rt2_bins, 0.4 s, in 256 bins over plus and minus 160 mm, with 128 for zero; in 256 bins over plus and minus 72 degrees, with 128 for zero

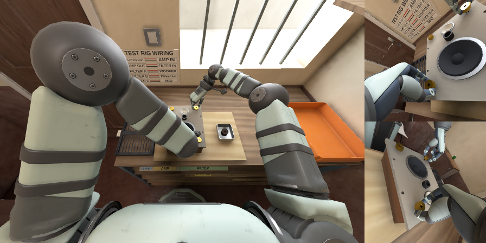R 574 -76 132, 1 0 -100, -51 86 0, 10, tips 12 23 104, 13 55 105, 6 38 53, -9 36 47. L 380 58 129, 0 0 -100, -83 -56 0, 11, tips 13 -23 104, 13 -55 105, 5 -37 53, -8 -36 47. Base. Head 0 55. Camera 127 -1 636, 57 0 -82, 0 -100 0

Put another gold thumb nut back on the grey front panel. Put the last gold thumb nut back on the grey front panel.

0 129 128 126 129 128 90 255 128 128 128 128 128 128 128 128 128 128 128 128 129 128 125 129 128 90 255 128 128 128 128 128 128 128 128 128 128 128 128 128 128 128 128 128
